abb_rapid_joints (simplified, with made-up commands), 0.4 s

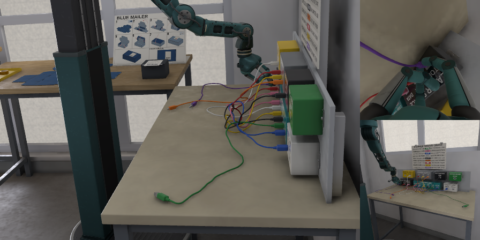R joints -35 34 45 -1 -78 24, 563 283 40, 65 12 -75, 74 14 66, 21, tips 0 29 106, 11 7 149, -12 7 149. Torso joints 775. Base. Camera 868 -1564 554, -34 88 -33, 94 33 -7
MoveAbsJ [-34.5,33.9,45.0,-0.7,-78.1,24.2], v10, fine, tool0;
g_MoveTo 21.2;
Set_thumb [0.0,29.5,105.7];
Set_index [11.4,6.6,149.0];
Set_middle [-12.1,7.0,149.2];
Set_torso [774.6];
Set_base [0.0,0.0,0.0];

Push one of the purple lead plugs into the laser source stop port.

MoveAbsJ [-34.7,33.0,46.4,-0.6,-78.9,24.4], v20, fine, tool0;
g_MoveTo 5.8;
Set_thumb [0.0,29.5,105.6];
Set_index [-6.0,-3.1,137.7];
Set_middle [5.6,-2.9,138.0];
